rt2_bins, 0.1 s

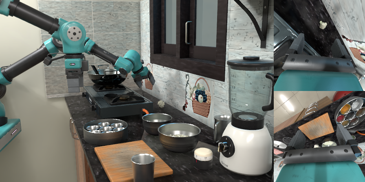R 562 -307 277, 0 0 -100, 0 100 0, 94. L 877 332 165, 47 33 -82, 80 -54 24, 82. Camera 725 -1323 465, 6 98 -20, 100 -6 -2

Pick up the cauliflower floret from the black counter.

0 128 128 128 128 128 128 0 138 132 119 137 129 104 33
